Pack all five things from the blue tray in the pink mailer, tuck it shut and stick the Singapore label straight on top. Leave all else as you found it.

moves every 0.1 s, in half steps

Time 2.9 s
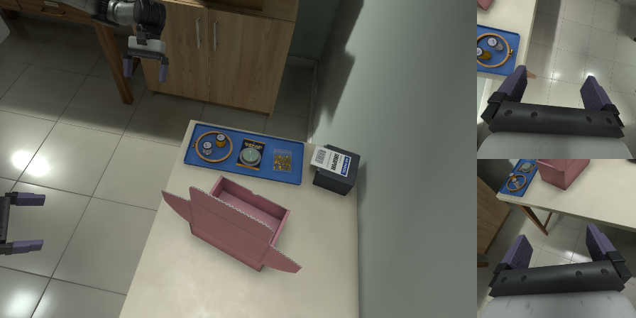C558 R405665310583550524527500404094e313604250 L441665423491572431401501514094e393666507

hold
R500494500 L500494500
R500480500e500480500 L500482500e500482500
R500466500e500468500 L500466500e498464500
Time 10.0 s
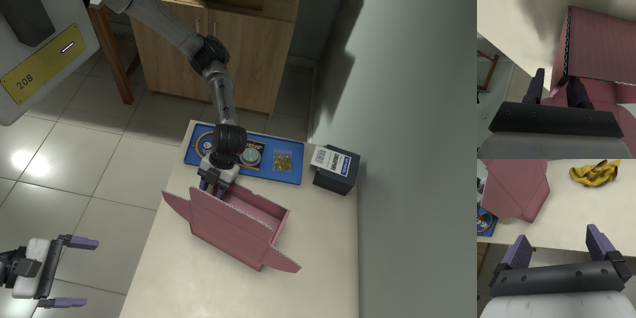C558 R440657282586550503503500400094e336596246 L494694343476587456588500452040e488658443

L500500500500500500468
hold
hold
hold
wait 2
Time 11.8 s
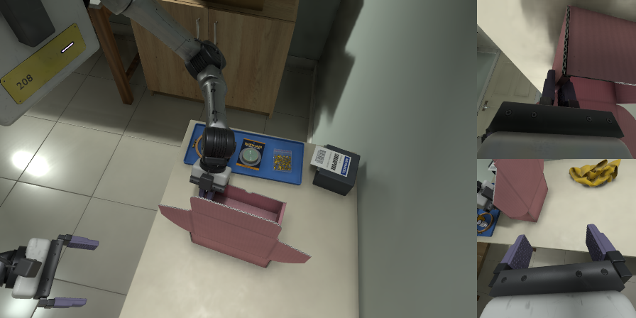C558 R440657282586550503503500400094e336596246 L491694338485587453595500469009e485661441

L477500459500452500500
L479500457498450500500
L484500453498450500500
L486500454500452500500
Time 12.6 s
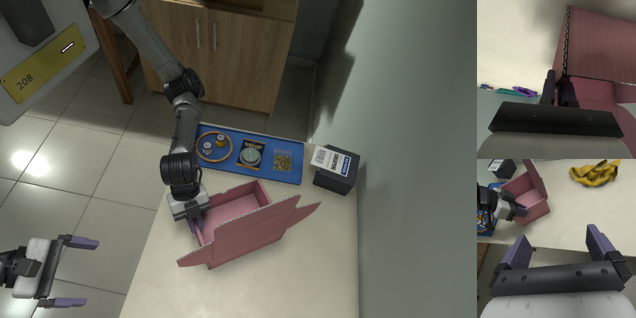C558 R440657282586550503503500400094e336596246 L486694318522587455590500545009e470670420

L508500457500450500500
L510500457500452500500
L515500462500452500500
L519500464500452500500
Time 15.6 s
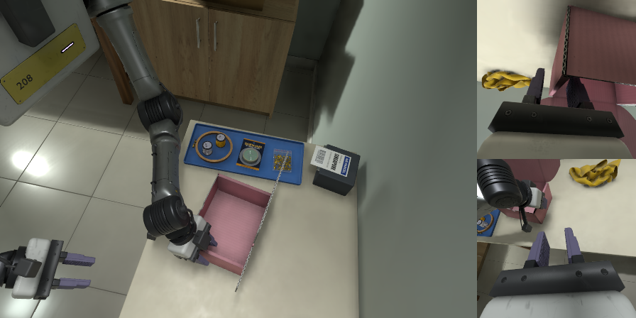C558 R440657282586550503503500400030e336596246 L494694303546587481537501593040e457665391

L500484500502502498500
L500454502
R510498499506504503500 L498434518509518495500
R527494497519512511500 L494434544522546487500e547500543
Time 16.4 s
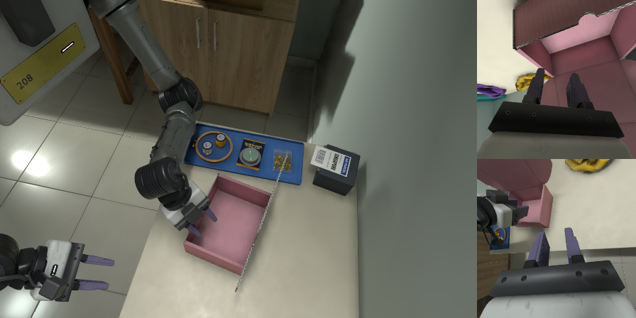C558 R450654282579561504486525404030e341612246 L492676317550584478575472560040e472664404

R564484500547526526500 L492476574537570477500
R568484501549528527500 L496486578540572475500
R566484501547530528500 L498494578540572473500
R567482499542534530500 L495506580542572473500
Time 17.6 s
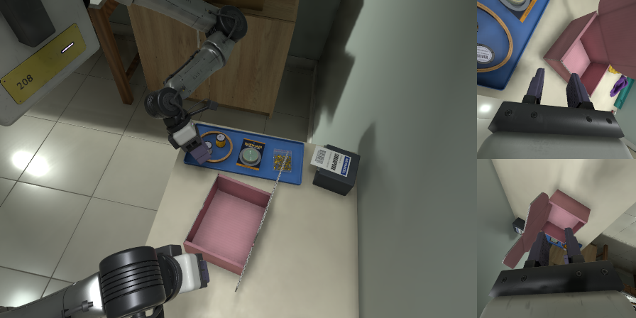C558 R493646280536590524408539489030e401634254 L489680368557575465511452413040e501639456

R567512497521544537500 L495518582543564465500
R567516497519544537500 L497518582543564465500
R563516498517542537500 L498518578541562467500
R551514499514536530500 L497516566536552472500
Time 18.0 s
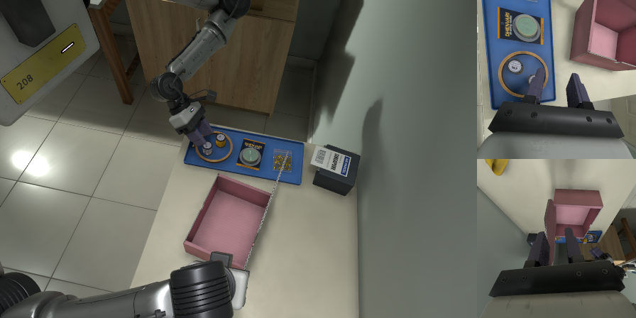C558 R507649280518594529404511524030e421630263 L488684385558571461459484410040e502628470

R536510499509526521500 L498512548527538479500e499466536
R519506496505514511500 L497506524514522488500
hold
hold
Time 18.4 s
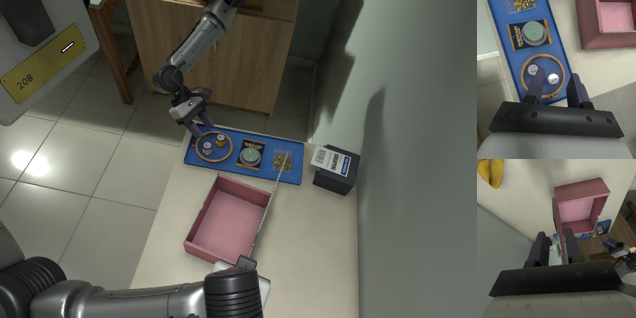C558 R512651280512594532407499536030e427627267 L488685391558570459442500419040e501624475

hold
hold
L509520495500500500510
L516538488
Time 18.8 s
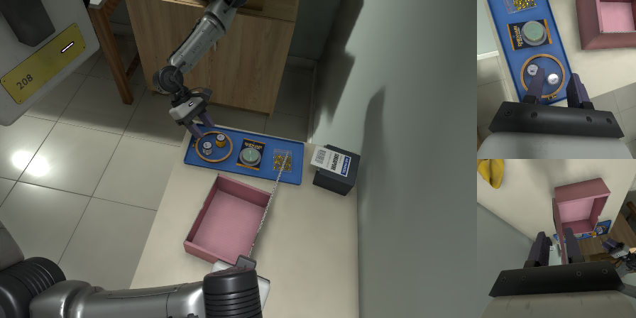C558 R512651280512594532407500536030e427627267 L489686391558570459442500419040e501624475

R500500500 L518550486
L516554486
L509552491
L504544497
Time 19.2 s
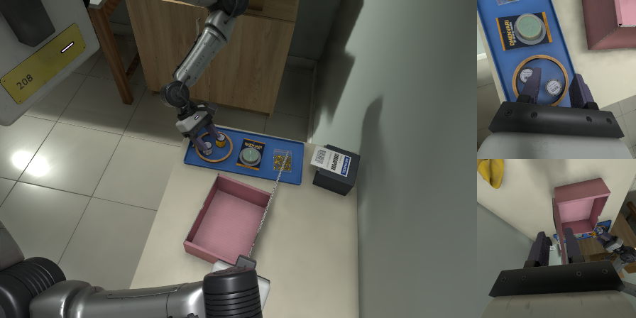C558 R512651280512594532407500536030e427628267 L492698388558570459442500419050e501629472

L502538500
L500532500
L498518500
hold
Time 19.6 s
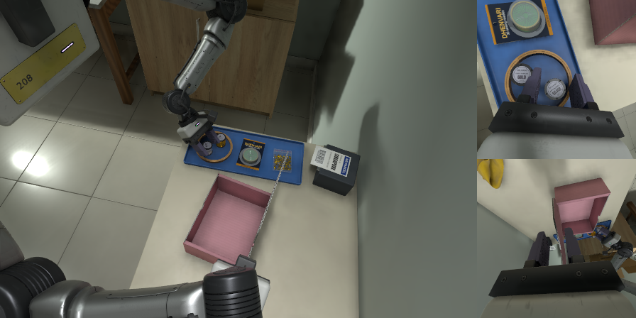C558 R512651280512594532407500536030e427628267 L492704388558570459442500419050e500633470

hold
L500500500500500500475
hold
hold
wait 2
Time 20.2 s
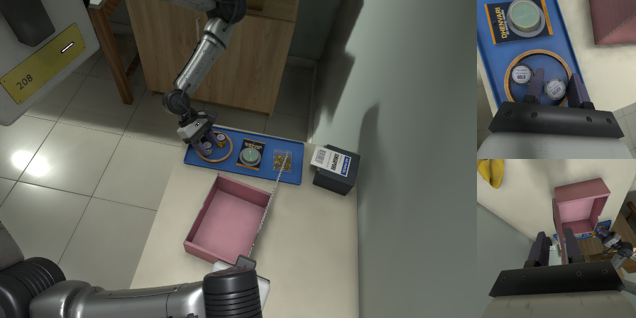C558 R512651280512594532407500536030e427628267 L492704388558570459442500419041e500633470

hold
hold
hold
hold
L500500500500500500490
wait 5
L500470500e510480501
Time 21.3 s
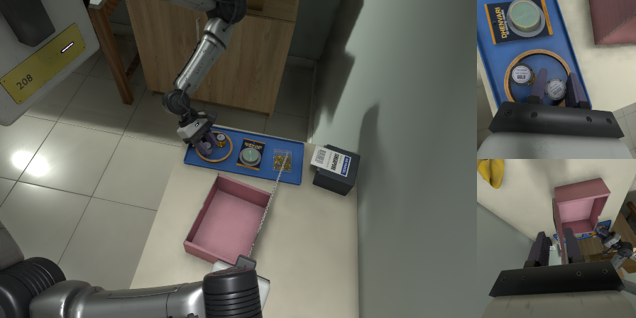C558 R512651280512594532407500536030e427628267 L492704388558570459442500419033e500633470

L503440496
L509420479500504500500
L514416457502508500500
L521422432502512502500
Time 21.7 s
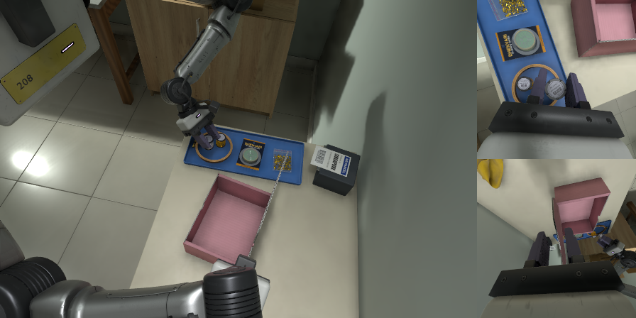C558 R512651280512594532407500536030e427628267 L494687382556571457439500421033e504624469

L525434415500514502500
L527448405500516500500
L527460401500518500500
L526472396500518500500e521466418
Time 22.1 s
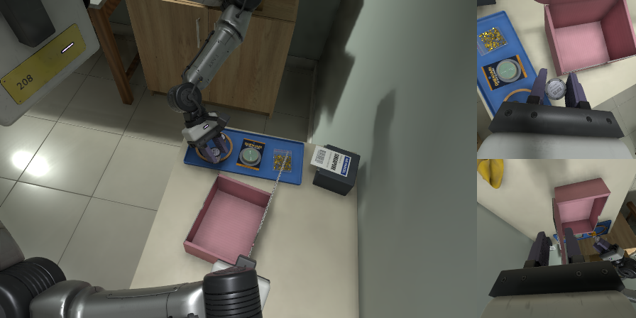C558 R512651280512594532407500536030e427628267 L500677362550571451430500429033e510616456

L526484395500518500500
L524498392500518500500
L522506392498516500500
L522508392498516500500
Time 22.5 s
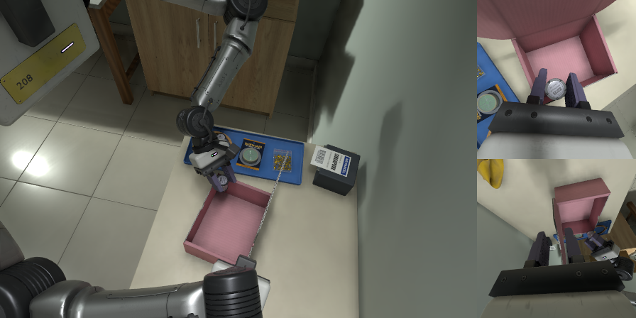C558 R512651280512594532407500536030e427628267 L505677339543571445421500438033e512613437

L522510392498516500500
L522512392500518500500
L522514396500516500500
L520526408498514500500
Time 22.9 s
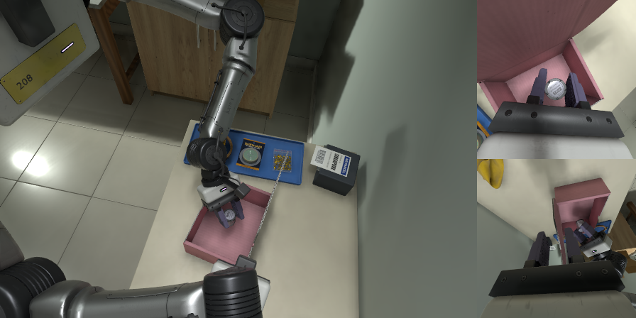C558 R512651280512594532407500536030e427628267 L510679316536571440415500448033e509612419

L516544423498512498500
L508568457500508498500
L502582486
L502586502500500500500
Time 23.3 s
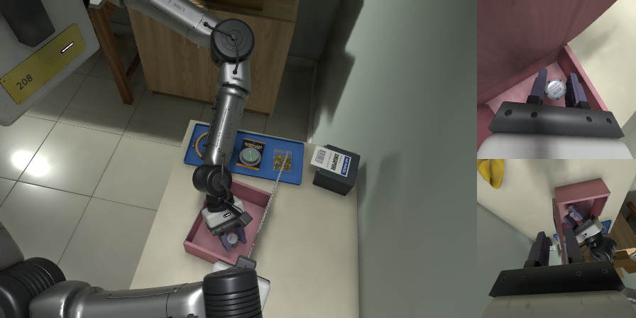C558 R512651280512594532407500536030e427628267 L511693307534571438412500452033e504620408

L499576504
L499556504
L500536502
L500518502
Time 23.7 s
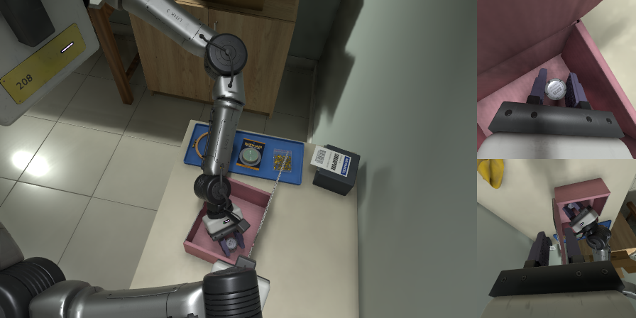C558 R512651280512594532407500536030e427628267 L511704308534571438412500452033e501628407

hold
hold
L502500500
hold
hold
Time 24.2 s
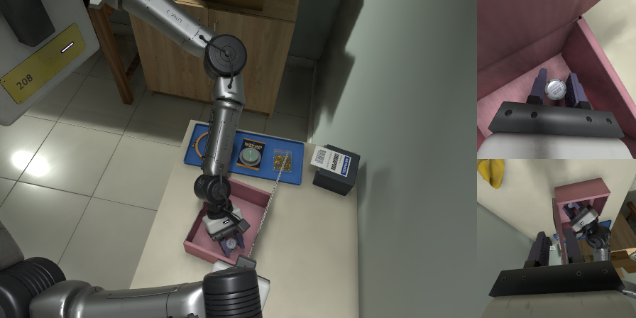C558 R512651280512594532407500536030e427628267 L511704308534571438412500452033e500629407

hold
L500500500500500500511
hold
hold
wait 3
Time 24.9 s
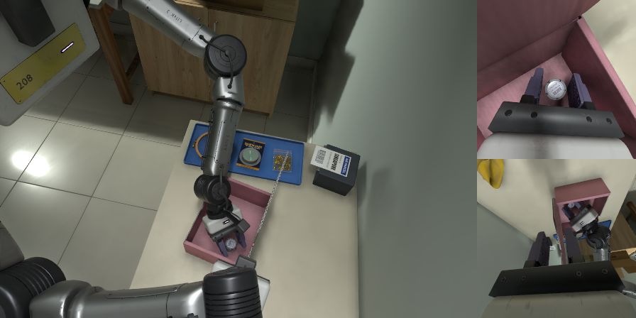C558 R512651280512594532407500536030e427628267 L511704308534571438412500452044e500629407

L500484500
L500456500
L499428506
L498410518502496502500
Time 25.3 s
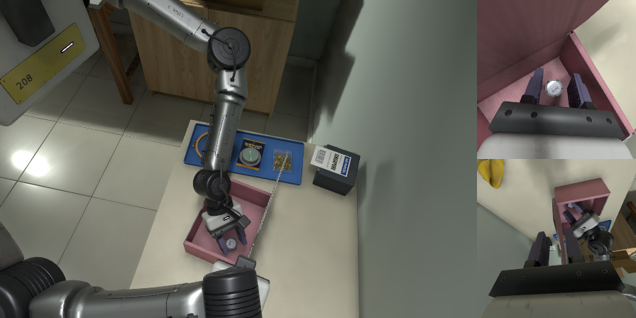C558 R512651280512594532407500536030e427628267 L511696308534570438412500452044e503623408

L494416546503492504500
L490442577507486507500
L485468601509482511500
L481482611509482511500
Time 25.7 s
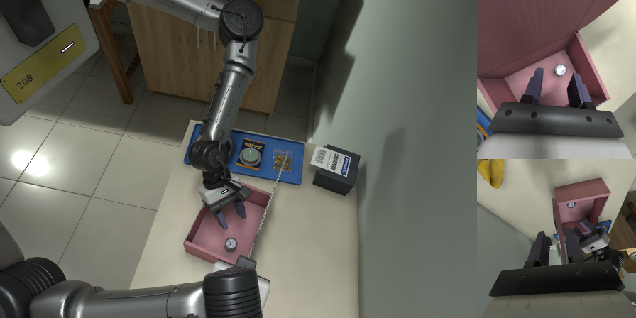C558 R512651280512594532407500536030e427628267 L509682323536575444417498444044e510613421

L483488613511480511500
L483494613511480511500
L483498613511480511500
L483504615511480510500
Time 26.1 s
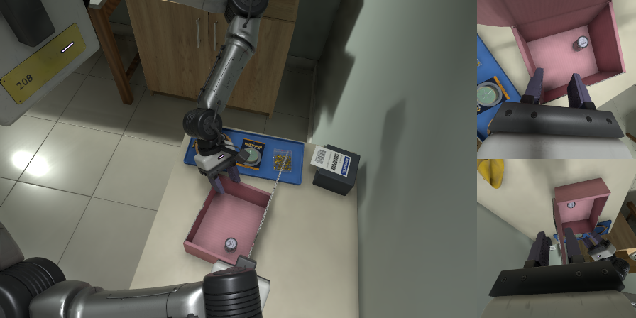C558 R512651280512594532407500536030e427628267 L506680344537580453425496434044e512610439

L483508615509478509500
L481512614509478509500
L481516614511478508500
L483518615511478508500
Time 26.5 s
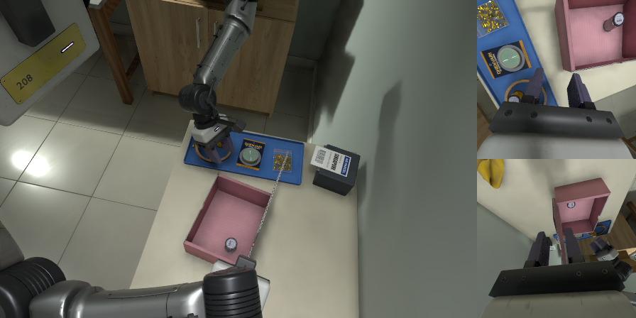C558 R512651280512594532407500536030e427628267 L502681368538585464436496423044e511610456

L483520615509478507500
L483520615509478507500
L485518601509480507500
L488514577507484505500
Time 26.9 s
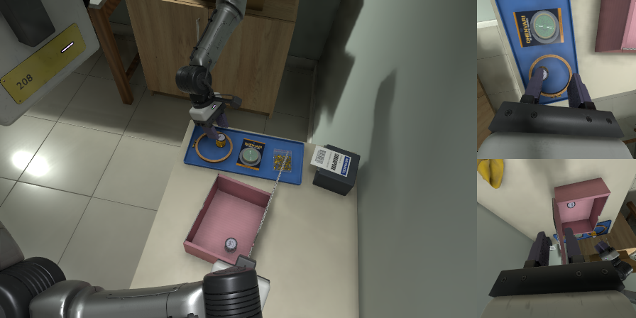C558 R512651280512594532407500536030e427628267 L498685392538589476449499414044e505610475

L492510547504492503500
L497506522502496502500
hold
hold
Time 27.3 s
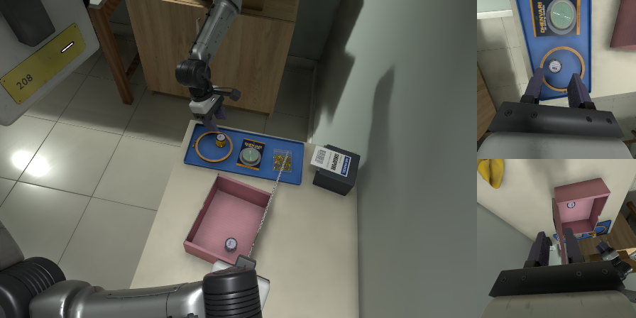C558 R512651280512594532407500536030e427628267 L497687400538591480455500411044e503611480

hold
hold
L506518497500500500506e506500487
L515536492e507510481
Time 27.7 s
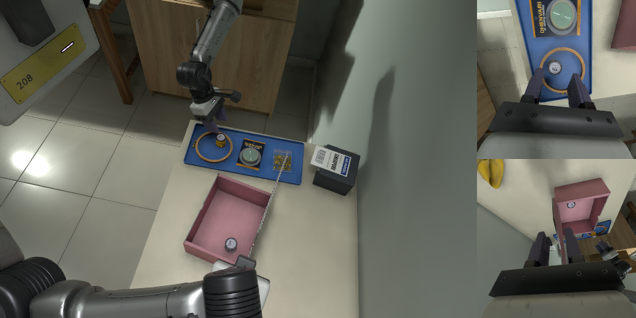C558 R512651280512594532407500536030e427628267 L498689400538591480455500411044e504610479

L522550489
L520554488
L513550494
L504542497
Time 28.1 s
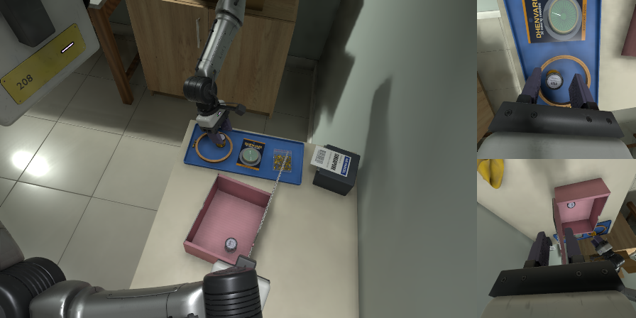C558 R512651280512594532407500536030e427628267 L501700398538591480455500411050e504616474

L500536500
L502530500
L500520500
hold
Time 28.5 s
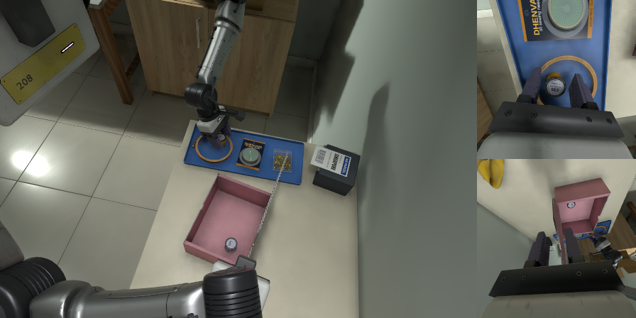C558 R512651280512594532407500536030e427628267 L502705398538591481455500411050e504619473

hold
hold
L500500500500500500475
hold
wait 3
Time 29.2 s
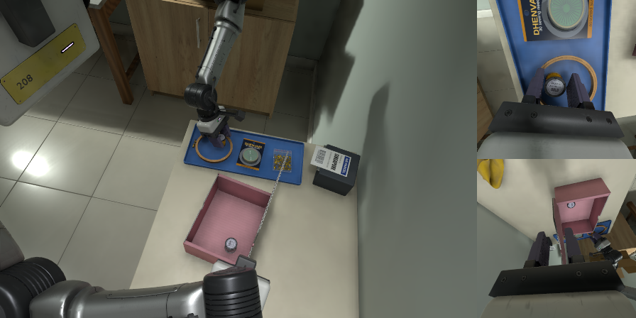C558 R512651280512594532407500536030e427628267 L501705398538591480454500411037e504620473

hold
hold
hold
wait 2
L500472500
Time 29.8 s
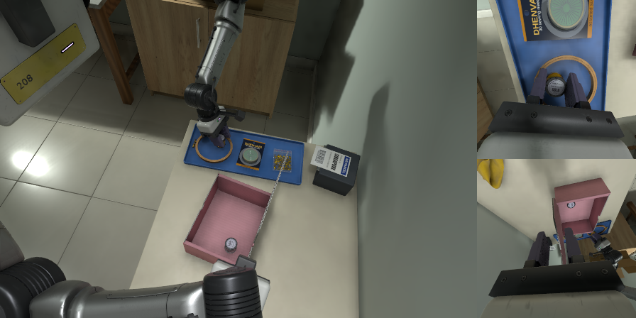C558 R512651280512594532407500536030e427628267 L501705398538591480454500411033e504620473

L501442496
L505424478502506500500
L506422456502510500500
L507432428500516500500
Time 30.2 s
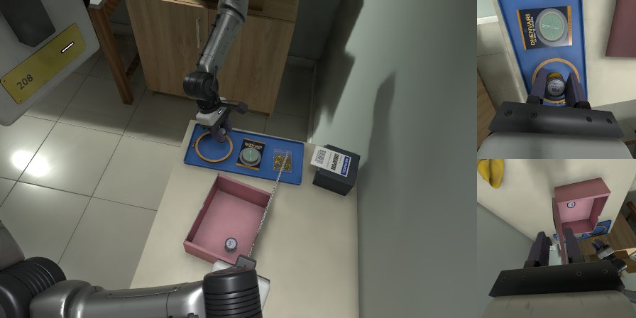C558 R512651280512594532407500536030e427628267 L502691393537591480451500413033e506612472

L508448408500520500500
L511458401502522500500
L511458399500522502500e523464414
L509464398500524502500
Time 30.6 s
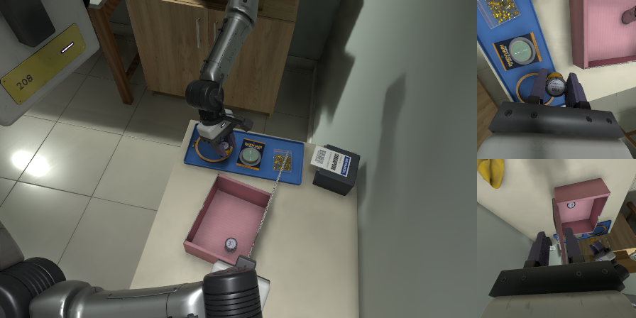C558 R512651280512594532407500536030e427628267 L504680370532591474437500423033e512605456

L507470398500524500500
L506480396500524500500
L506488394498522500500
L506500394498522500500
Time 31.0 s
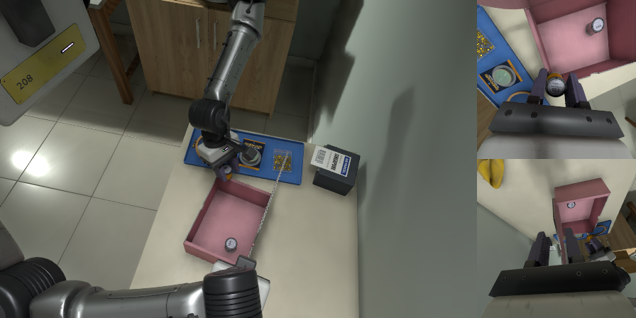C558 R512651280512594532407500536030e427628267 L506676348527591469424500435033e513601437

L504508394498524500500
L504514394498524500500
L503522400498522498500
L503538414498518498500
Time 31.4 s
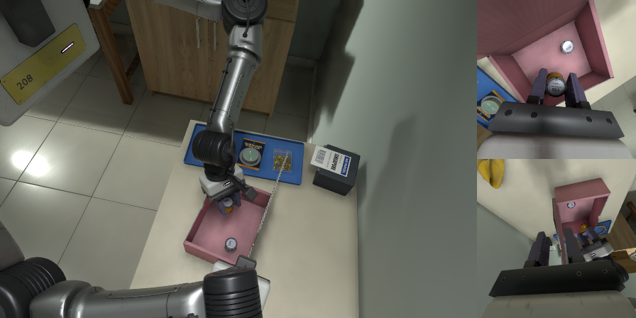C558 R512651280512594532407500536030e427628267 L507680326522591464414500448033e511604418

L501556434498514500500
L500574466
L501582492
L501580504500500498500
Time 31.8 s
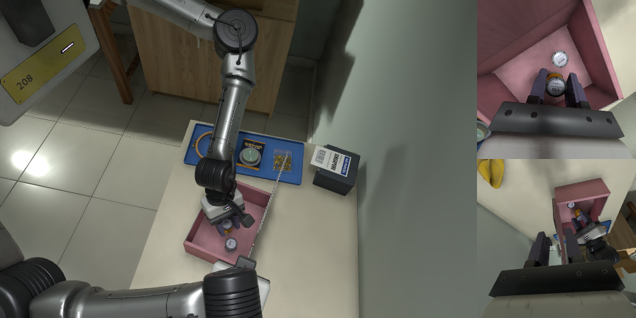C558 R512651280512594532407500536030e427628267 L507695319520591463412500452033e506614408

L499570504
L500550500
L502534502
L502516502
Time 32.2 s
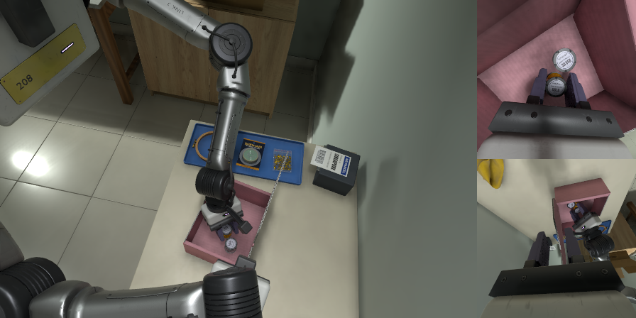C558 R512651280512594532407500536030e427628267 L507705319520591463412500452033e503621407

hold
hold
L500500500
hold
hold
L500500500500500500511
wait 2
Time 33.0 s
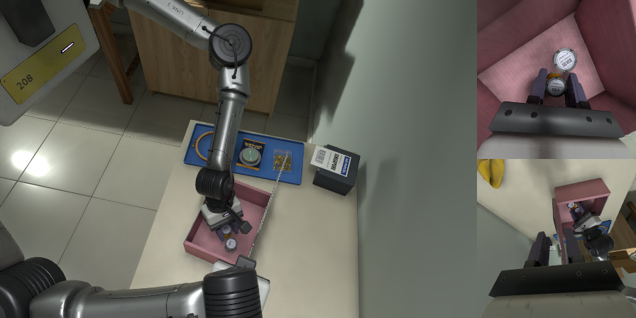C558 R512651280512594532407500536030e427628267 L507705319520590463412500452033e503622407

hold
hold
hold
L500484500
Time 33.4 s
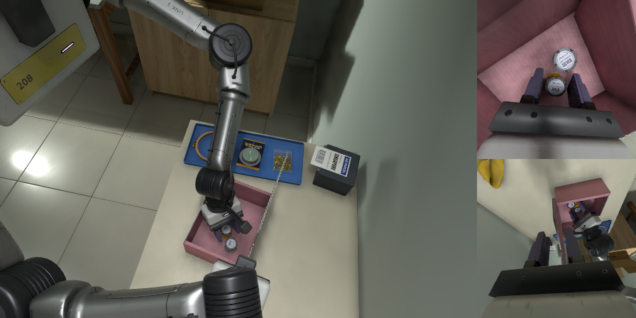C558 R512651280512594532407500536030e427628267 L507705319520590463412500452044e503622407

L500458500
L501430504
L502410514500498500500e525434523
L499414538498496498500
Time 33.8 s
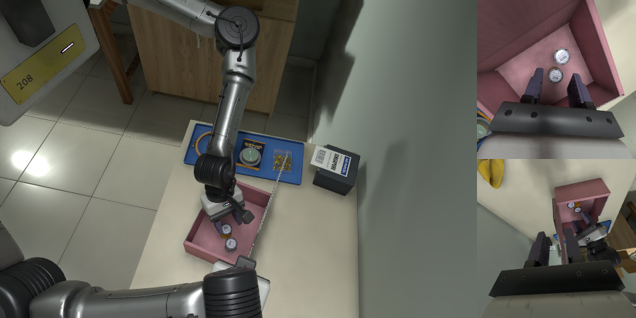C558 R512651280512594532407500536030e427628267 L507692321521590463412500452044e507613410

L497438570497492496500
L495464596495488495500
L494478606495486495500
L496486606493488495500
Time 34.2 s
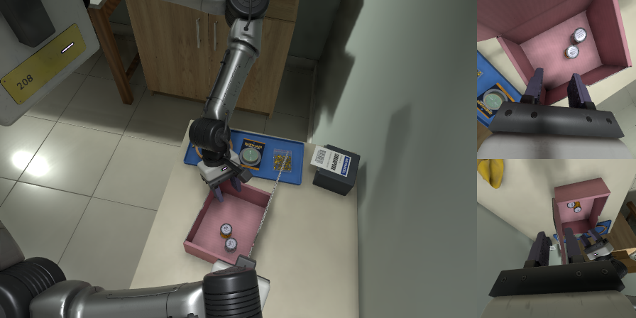C558 R512651280512594532407500536030e427628267 L506682339527588461416502445044e512606428

L496492606493488495500
L496498610495486495500
L494502610495486495500
L494508608493488495500
